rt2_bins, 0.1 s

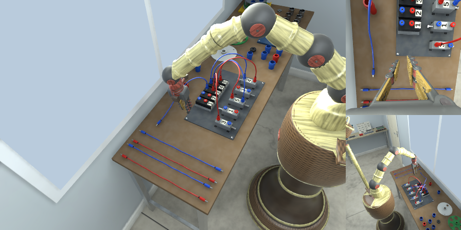R 683 14 990, -10 -18 -98, -98 19 7, 23. Base. Camera 379 822 2012, 27 -57 -78, -95 -30 -11

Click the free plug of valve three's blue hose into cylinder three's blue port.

0 142 135 128 149 126 122 210 128 128 128
